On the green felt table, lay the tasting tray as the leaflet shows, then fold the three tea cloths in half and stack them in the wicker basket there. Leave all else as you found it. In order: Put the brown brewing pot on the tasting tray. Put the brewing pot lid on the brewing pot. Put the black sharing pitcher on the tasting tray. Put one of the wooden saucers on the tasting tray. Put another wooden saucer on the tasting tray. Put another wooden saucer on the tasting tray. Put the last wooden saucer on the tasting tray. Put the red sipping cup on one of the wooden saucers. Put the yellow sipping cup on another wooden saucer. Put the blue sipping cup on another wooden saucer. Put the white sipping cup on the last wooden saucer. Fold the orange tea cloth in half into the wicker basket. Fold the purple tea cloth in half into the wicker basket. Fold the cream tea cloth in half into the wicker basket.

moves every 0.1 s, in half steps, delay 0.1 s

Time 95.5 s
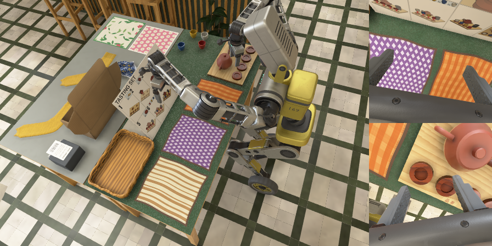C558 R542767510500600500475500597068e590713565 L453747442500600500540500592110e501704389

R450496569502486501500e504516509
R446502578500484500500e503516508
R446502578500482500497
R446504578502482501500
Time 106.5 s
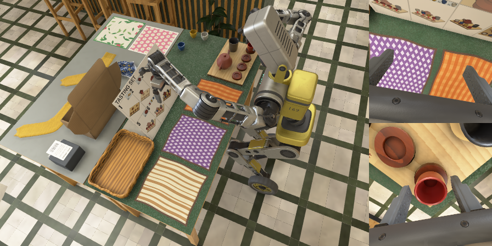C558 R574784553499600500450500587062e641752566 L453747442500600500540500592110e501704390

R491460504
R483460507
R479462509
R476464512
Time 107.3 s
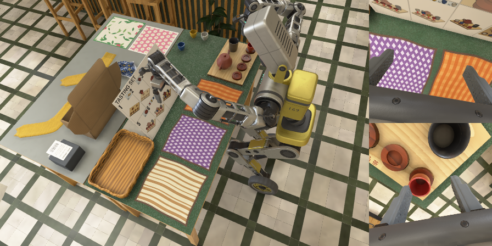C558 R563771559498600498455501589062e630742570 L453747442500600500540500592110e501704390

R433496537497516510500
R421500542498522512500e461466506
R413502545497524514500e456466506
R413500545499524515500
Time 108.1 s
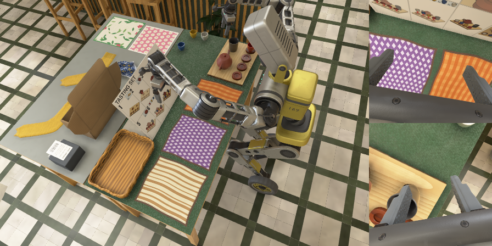C558 R530771577480598496484500599062e610731573 L453747442500600500540500592110e501704389

R425504540500518513500e450484496
R437508534500514509500
R445510532501512507500
R446512530501512507500
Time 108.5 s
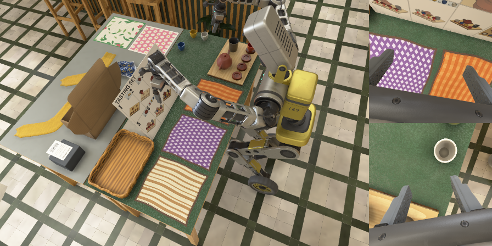C558 R514773585472596499497501600062e599729572 L453747442500600500540500592110e501704390

R444512529501512507500
R443512531501512507500
R443512531503512508500
R446510530503510508500e450500487
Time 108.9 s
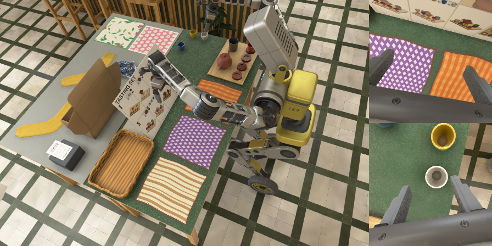C558 R503775591468595501505500600062e588730570 L453747442500600500540500592110e501704390

R446510530501510507500e448502484
R447512528501510507500e446508483
R459522522500508504500e456512486
R473530513
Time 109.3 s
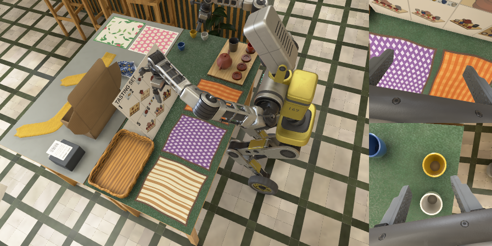C558 R492778597464593504512500599062e577731567 L453747442500600500540500592110e501704389

R480534508
R481534506
R486532504
R494530503
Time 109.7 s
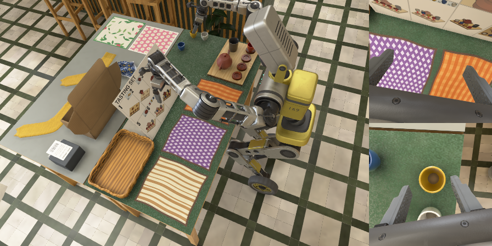C558 R487785599463593504513500599062e572735565 L453747442500600500540500592110e501704389

R495530502
R495530502
R495530502
R495526502
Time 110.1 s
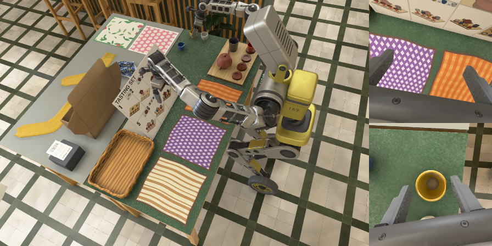C558 R486791599463593505513500599062e571738565 L453747442500600500540500592110e501704389

R496516500
hold
hold
hold
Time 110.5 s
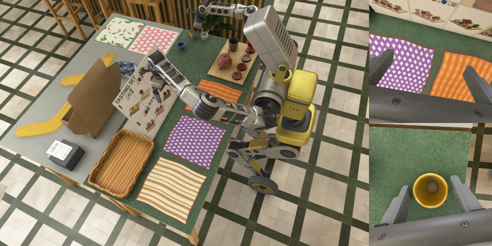C558 R485794599463593505513500599062e570739564 L453747442500600500540500592110e501704389

R502502501500500500497
hold
R500500500500500500497
hold
R500500500500500500497
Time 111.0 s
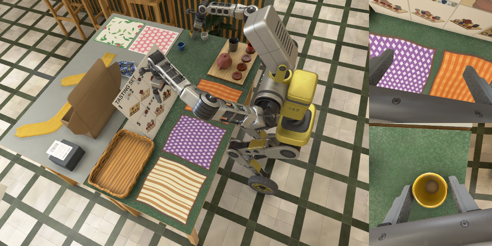C558 R486794599463593505513500599056e570739564 L453747442500600500540500592110e501704389

hold
R500500500500500500497
hold
R500500500500500500497
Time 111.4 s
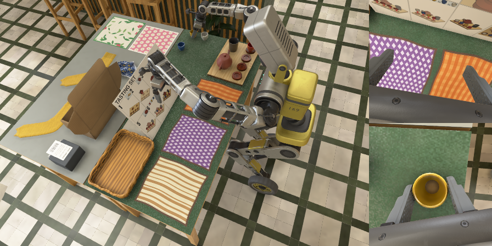C558 R486794599463593505513500599050e570739564 L453747442500600500540500592110e501704389

hold
R500500500500500500497
hold
R500500500500500500497
hold
R500500500500500500497
R500500500500500500497
R500500500500500500497
R500500500500500500497
R500500500500500500497
R500490500500500500497
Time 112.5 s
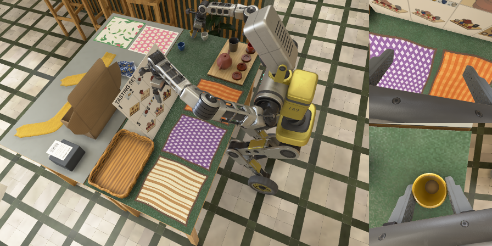C558 R486794599463593505513500599046e570739564 L453747442500600500540500592110e501704389

R500472500500500500497
R506452497500500500497
R515444490500500500497
R522442484e531460510
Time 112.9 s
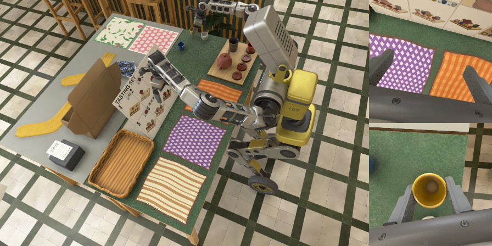C558 R487786599463593505513500599046e573736565 L453747442500600500540500592110e501704389

R524442481e534460509
R532450474500494500500e544474514
R546466463500484500497e561486521
R556478457500476500500e572492522
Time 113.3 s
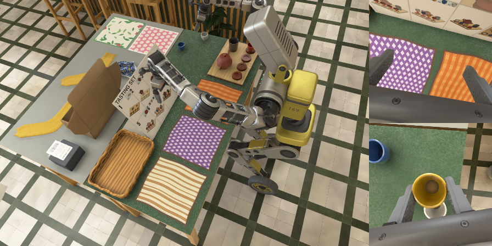C558 R496775592463593502506500600046e583729568 L453747442500600500540500592110e501704390

R558482454498472499500
R558482454498472499500
R559482452500472500500
R557482451500472500500
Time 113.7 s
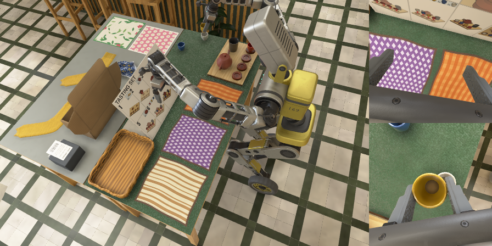C558 R507771583463593496488500599046e598730572 L453747442500600500540500592110e501704390

R557488451498470499497
R555492452498468499500
R557494451501468498500
R557494451501468498500e547508500
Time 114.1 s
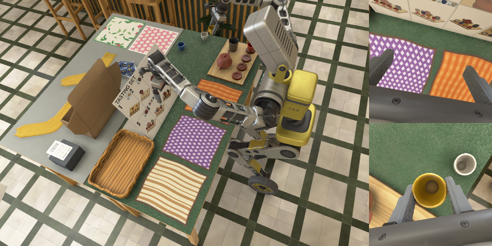C558 R520769571465593487463499593046e609733573 L453747442500600500540500592110e501704390

R557492451498468499497
R557494451498468499500
R557494451498468499500
R556494455500470500500
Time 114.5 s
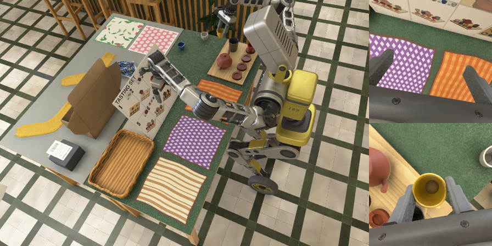C558 R531768562469593479445500584046e618736573 L453747442500600500540500592110e501704390

R555496456500472500500
R554500458500472500497
R555500461498472499497
R555500461498472499500
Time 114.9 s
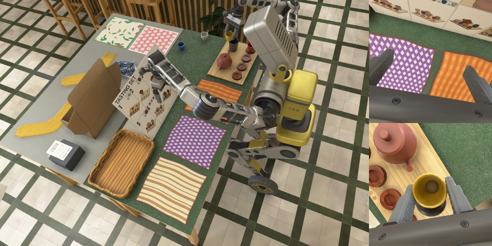C558 R543767553474593474429500570046e626740572 L453747442500600500540500592110e501704389

R555500461501472498500
R555500461501474498500
R555500459498474499500
R549510463498478499500
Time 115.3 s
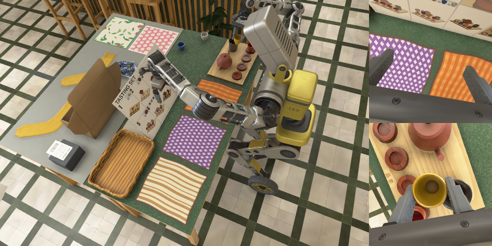C558 R555767545480593469416500555046e632744570 L453747442500600500540500592110e501704389

R540526467
R534536470500498500497
R533540472500500500497
R527538478e529530484
